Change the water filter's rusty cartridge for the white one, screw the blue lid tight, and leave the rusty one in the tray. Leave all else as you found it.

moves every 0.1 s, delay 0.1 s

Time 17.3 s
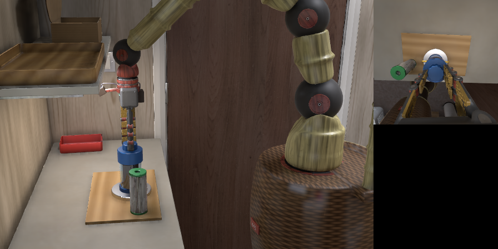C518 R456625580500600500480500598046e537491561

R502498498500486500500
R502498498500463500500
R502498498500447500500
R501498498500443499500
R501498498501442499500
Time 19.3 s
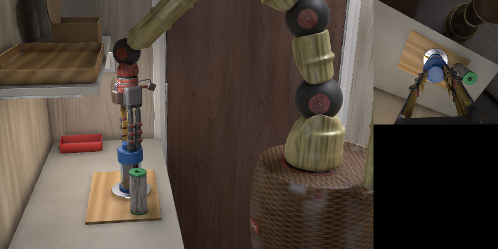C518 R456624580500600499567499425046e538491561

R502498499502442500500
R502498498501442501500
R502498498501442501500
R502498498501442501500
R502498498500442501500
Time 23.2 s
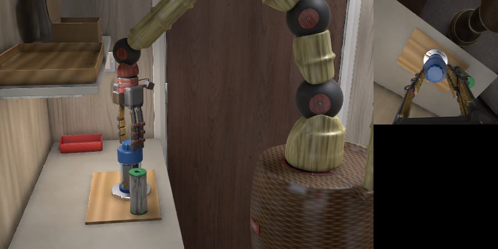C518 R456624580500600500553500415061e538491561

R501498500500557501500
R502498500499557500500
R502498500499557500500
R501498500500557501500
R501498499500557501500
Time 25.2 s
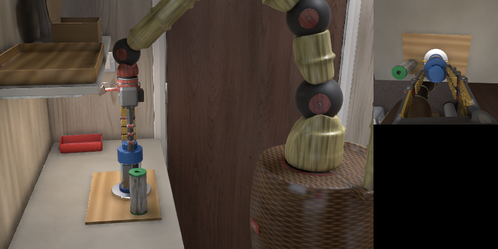C518 R456624580500600500480500598061e538491561

R501498499500500500460
hold
R501498499500500500460
R501498500500500500460
R502498498500500500490
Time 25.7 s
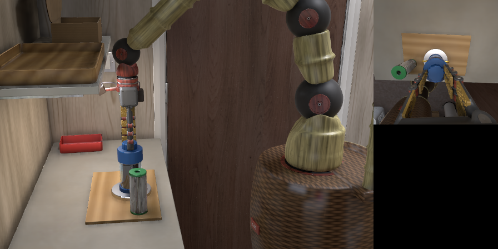C518 R456624580500600500480500598047e538491561

R502498498500500501490
R502498498500500501490
hold
R502498498500493500500
R502498498500472500500
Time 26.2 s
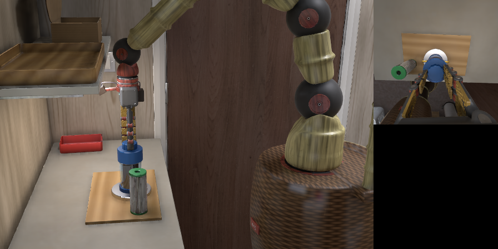C518 R456624580500600500479500598046e538491561

R502498498500453500500
R502498498501444500500
R502498498501442500500
R502498498501442499500
R502498498501442499500
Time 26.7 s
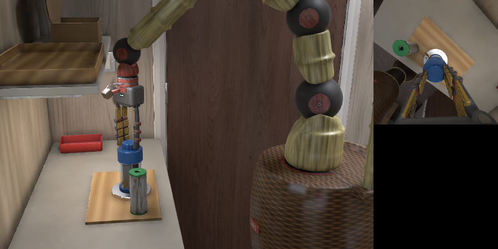C518 R456624580500600500412500547046e538491561

R502498498500442500500
R502498498500442499500
R502498498500442499500
R502498498500442499500
R502498498501442499500
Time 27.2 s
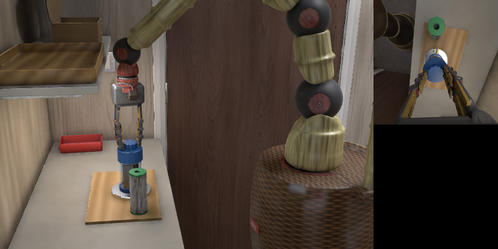C518 R456624580499600500415499448046e538490561

R502498498501442499500
R502498498501442499500
R502498499501442499500
R502498499501442499500
R502498498502442500500
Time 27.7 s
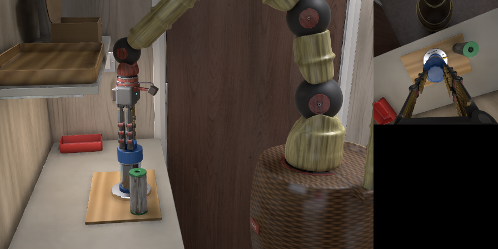C518 R456624580500600499502499400046e538491561

R502498498502442500500
R502498499502441500500
R502498499501441500500
R502498499501442500500
R502498498501442501500
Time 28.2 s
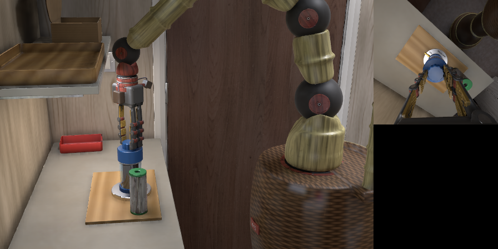C518 R456624580501600499588499452046e538491561

R502497498501442501500
R502497498501442501500
R502497499501442501500
R502497499500442501500
R502496499500449500500
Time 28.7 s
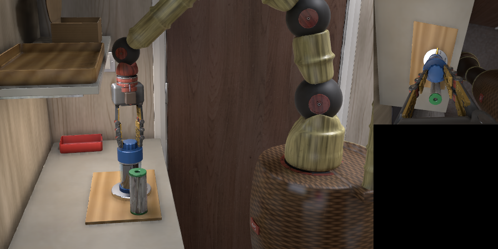C518 R456624580500600500591500542046e538490561

R501494499500470500500
R501492499
hold
hold
hold
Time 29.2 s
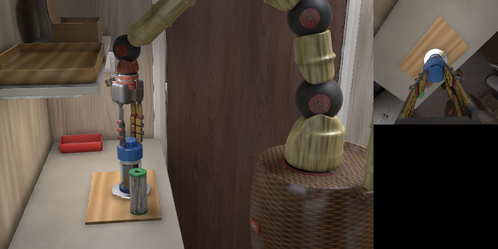C518 R456622580500600500561500579046e539490561

R501492499500509500500
R501487499500519500500
R501484499500530500500
R502486501500539500500
R500485510500542500500
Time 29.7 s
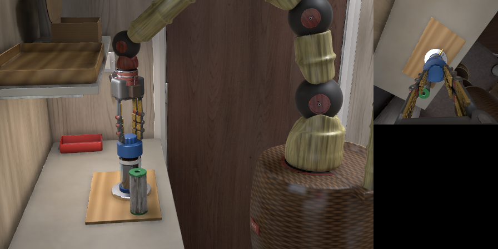C518 R456618580500600500579500561046e541488560

R499485521500540500500
R496490537500533500500
R495498550500526500500
R494509555500522500500
R495519550501521501500
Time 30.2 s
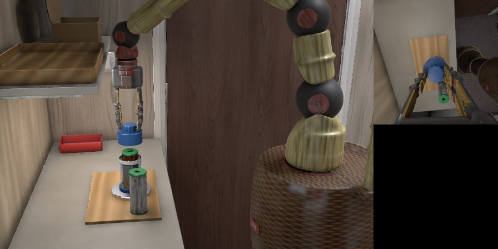C518 R455613594500600499600500501046e540489566

R497535534501518501500
R499547518501514501500
R501555506501511500500
R501555500501509500500
R501548498501507501500
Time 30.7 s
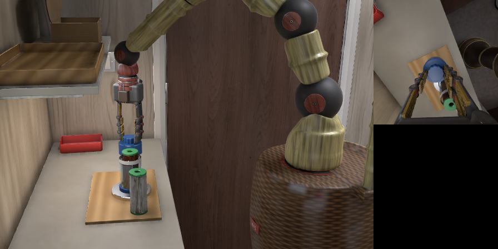C518 R453636611501600499595499469046e527503578

R502539498501506501500
R502526498
R502516498
R501505498
hold
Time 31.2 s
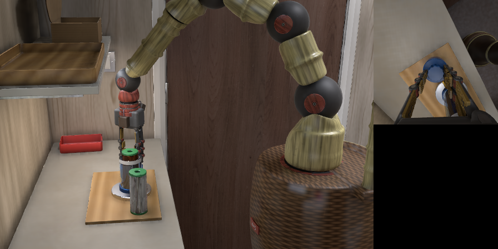C518 R453653610500600500593500462046e522509580

R501499499
hold
R501499500500500500520
hold
hold
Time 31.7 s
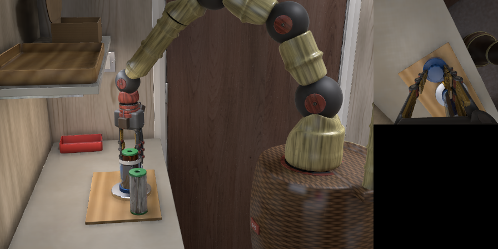C518 R453653610500600500593499462046e521510580

hold
hold
hold
R501496499
R501486499
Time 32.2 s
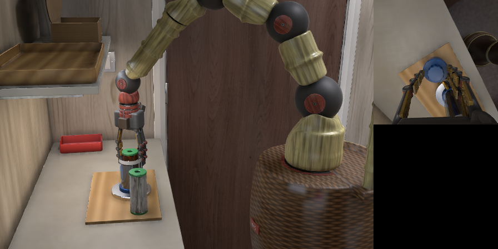C518 R453653610500600500593500462066e521510580

R501474499499502501500
R501460499497506505500
R502452498494510508500
R503450497492512509500
R503454495491513509500
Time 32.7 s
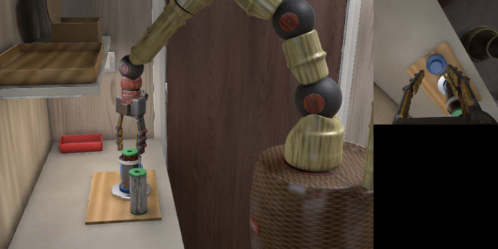C518 R453636610492600495588505453066e533498578

R504464491491514509500
R507473486491514508504
R509481482491514507500
R511486479491514508500
R512491477491515508500
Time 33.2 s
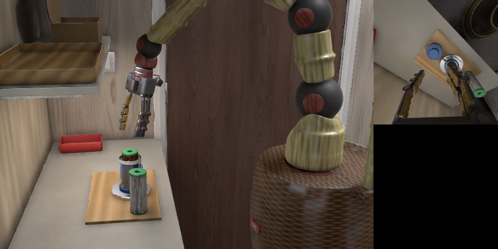C518 R455621604474595484572508431066e547489574

R513493476491515508500
R514495474491514507500
R514497474491514507500
R514499474491514507500
R513500475492513507500
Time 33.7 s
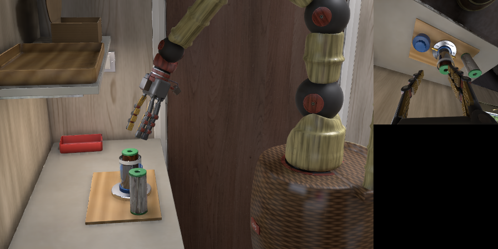C518 R461619592458588480552505415070e557486568

R511499480493510506500
R508498486495507504500
R505499493497504502500
hold
hold
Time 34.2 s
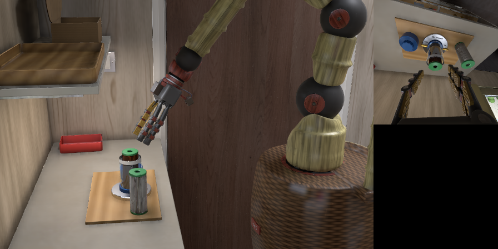C518 R465620583447582479536500407070e565486563

hold
hold
hold
R495506498500500501496
R488515496
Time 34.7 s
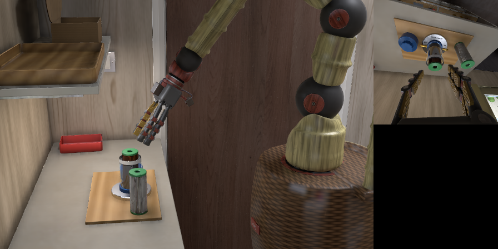C518 R465620583447582479536500407070e564487564

R486519495
R488516496
R491512496
R494510496
R497505497
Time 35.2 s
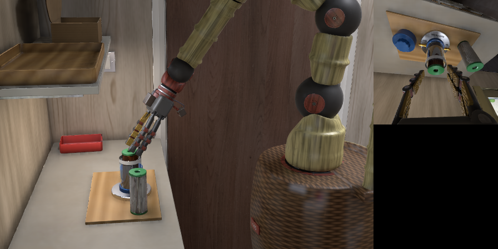C518 R459628582446582479536500407066e557492566

hold
hold
R501499499500500500460
R501499499500500500460
R501499499500500500460
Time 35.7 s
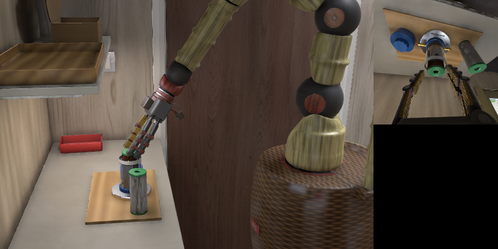C518 R457630581446582479536500407066e556493566

hold
hold
R502498500500500500460
R502498500500500500460
R501498499500500500490
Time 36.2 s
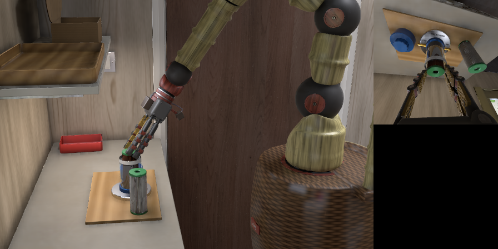C518 R458630581446582479536500407051e556493566

R501498499500500500490e495498501
R501498499501500500490
hold
hold
hold
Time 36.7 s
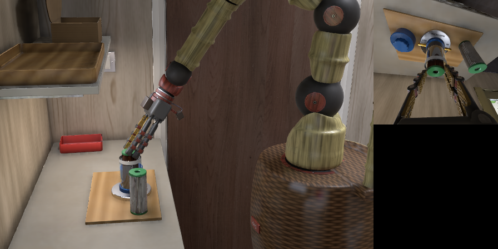C518 R458630581447582480536500407051e555493566

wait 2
R501486500
R502472500
R502459499
R502454498
R501451499
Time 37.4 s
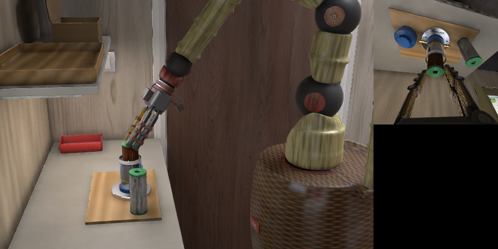C518 R458619581446582480536501407051e562485563

R500452501
R497455507
R493461516499501500500
R485479531499503500500
R478497544500505500500
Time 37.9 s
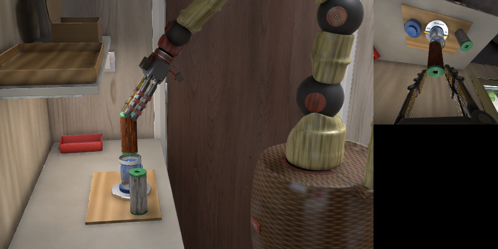C518 R456598584446582480536500407051e569479560

R474509550500506500500
R474512551501506501500
R476514550501506501500
R477514548501506501500
R477514548501507501500
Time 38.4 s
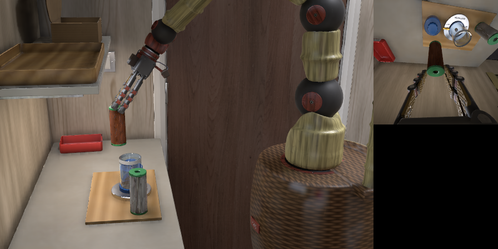C518 R442603612445582484526499403051e551487576

R476514548501507501500
R476515548501506501500
R476515548501506501500
R476515549501506501500
R476514548501506501500
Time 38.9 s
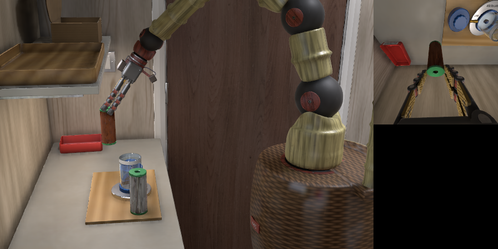C518 R430611635444582490517499401051e540497588

R477514548501507501500
R476512549501507501500
R476510549501506501500
R475508550501506501500
R475505550501506502500
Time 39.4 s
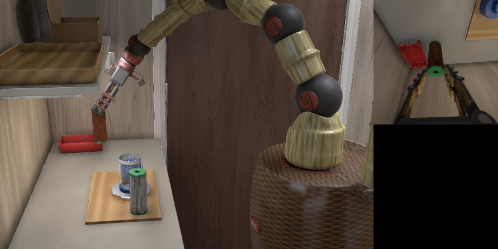C518 R416620664444583496506499400051e526517606

R475503549501506502500
R477506547501505501500
R480513540501504501500
R488521524501503501500
R496524508
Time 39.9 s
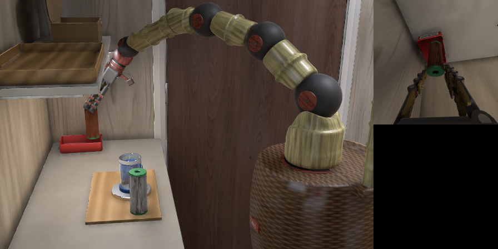C518 R404626688443582501498499400051e517539618

R500518499
R502511497
R502505498
hold
hold
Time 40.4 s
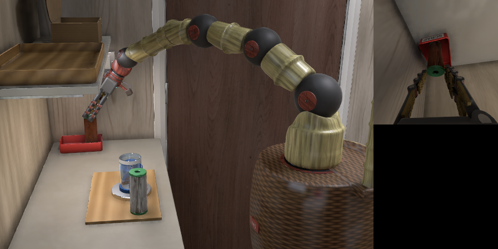C518 R404635688443582502497500400051e516543619

hold
hold
hold
R502497498
R502497497
hold
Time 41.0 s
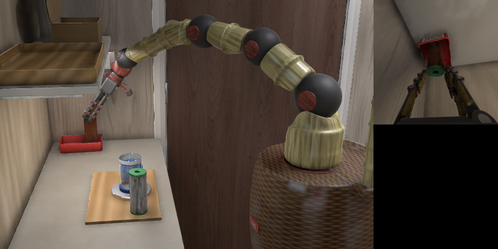C518 R403635688443582502497500400051e516542619

hold
hold
R502497499500500501519
hold
hold
hold
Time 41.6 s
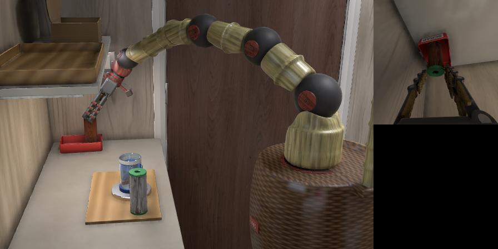C518 R404635688442582502497500400051e517542619

R501497499
hold
hold
R502498499
R503496499
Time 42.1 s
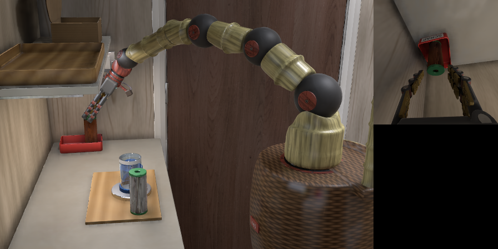C518 R403635688442582502497500400070e517542619

R509488499
R515479497
R524472488500499499500
R530473476500497499500
R529481463500495498500
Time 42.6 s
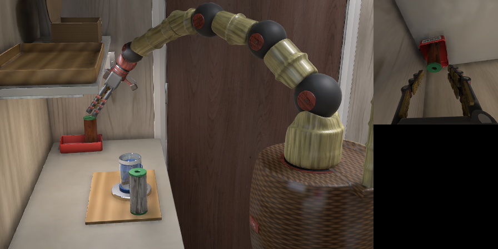C518 R410627685443582502497500400070e521533617

R526492453500493497500
R522498448500493497500
R522499448499493497500
R523499448499492497500
R524498448500492498500
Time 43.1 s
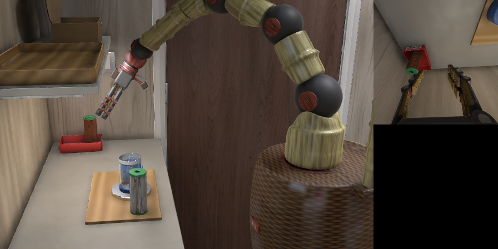C518 R423623661446584496508501400070e529514604

R524498448500493498500
R524498447499493497500
R523498448499492497500
R523499449500492497500
R523499449500493497500
